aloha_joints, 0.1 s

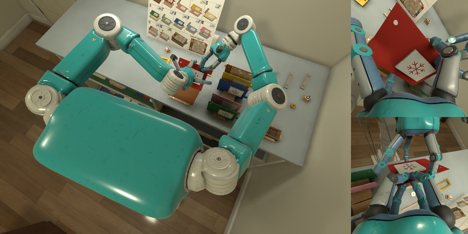R joints 69 34 -46 65 121 -107 24, 449 -112 209, -61 51 -61, 77 56 -30, 1, tips 0 -7 123, 7 0 123, 0 8 123, -8 0 123. L joints 96 14 -83 108 -132 93 111, 419 -67 178, 69 -8 -72, 72 -6 69, 104, tips 0 59 124, 96 0 108, 0 -58 123, -96 0 108. Torso joints 438. Base. Camera -6 -209 845, 30 18 -94, 38 -92 -6
[1.672, 0.241, -1.453, 1.891, -2.308, 1.631, 1.936, 0.82, 0.000, 0.059, 0.124, 0.096, 0.000, 0.108, 0.000, -0.058, 0.123, -0.096, 0.000, 0.108, 1.204, 0.592, -0.800, 1.140, 2.115, -1.865, 0.414, 0.01, 0.000, -0.007, 0.123, 0.007, 0.000, 0.123, 0.000, 0.008, 0.123, -0.008, 0.000, 0.123, 0.438, 0.000, 0.000, 0.000]

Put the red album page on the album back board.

[1.672, 0.241, -1.453, 1.891, -2.308, 1.631, 1.936, 0.69, 0.000, 0.053, 0.124, 0.091, 0.000, 0.112, 0.000, -0.048, 0.124, -0.091, 0.000, 0.112, 1.203, 0.592, -0.800, 1.140, 2.115, -1.865, 0.414, 0.00, 0.000, 0.003, 0.117, -0.008, -0.003, 0.114, 0.001, -0.006, 0.115, 0.006, -0.003, 0.115, 0.438, 0.000, 0.000, 0.000]
